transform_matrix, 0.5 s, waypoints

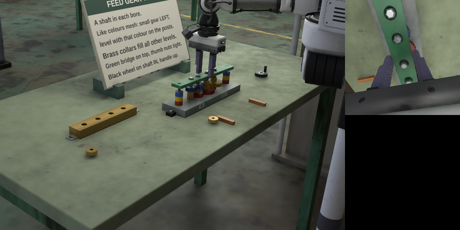R 682 -139 920, 0 2 -100, 100 0 0, 37. Base. Camera -138 1041 1411, 57 -71 -41, -77 -64 4
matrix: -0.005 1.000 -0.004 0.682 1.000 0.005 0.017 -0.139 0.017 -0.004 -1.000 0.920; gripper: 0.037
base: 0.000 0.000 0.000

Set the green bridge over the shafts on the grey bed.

matrix: -0.002 1.000 -0.001 0.682 1.000 0.002 0.007 -0.139 0.007 -0.001 -1.000 0.908; gripper: 0.047
